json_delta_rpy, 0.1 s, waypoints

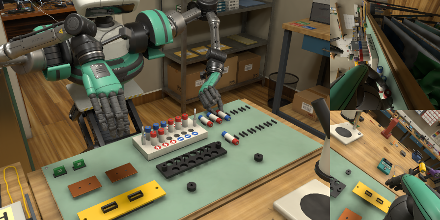R 573 -177 1091, 0 0 -100, 100 2 0, 96, tips 15 -12 123, 21 106 124, 4 106 125, -13 107 122, -28 104 102. L 418 263 904, 72 6 -69, -9 100 0, 6, tips 15 -31 124, 16 -61 125, 6 -44 73, -10 -40 65, -21 -39 59. Base. Camera 1207 -392 1475, -76 43 -49, 50 87 -3

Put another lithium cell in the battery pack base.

{"right": {"position": {"x": -0.3, "y": -0.2, "z": 0.1}, "thumb": {"thumb_x": 0.0, "thumb_y": 0.1, "thumb_z": 0.0}}, "left": {"position": {"x": 1.3, "y": 0.0, "z": 13.4}, "rotation": {"roll": 0.1, "pitch": 0.0, "yaw": 0.0}, "grip": 0.00, "thumb": {"thumb_x": 0.8, "thumb_y": -5.6, "thumb_z": -1.7}, "index": {"index_x": 0.8, "index_y": 4.2, "index_z": -1.7}, "middle": {"middle_x": 0.0, "middle_y": 0.0, "middle_z": -4.3}, "ring": {"ring_x": 0.0, "ring_y": 0.0, "ring_z": -4.3}, "little": {"little_x": 0.6, "little_y": 0.0, "little_z": -2.5}}, "base": {"forward": 0.0, "left": 0.6, "turn_left": 0.0}}
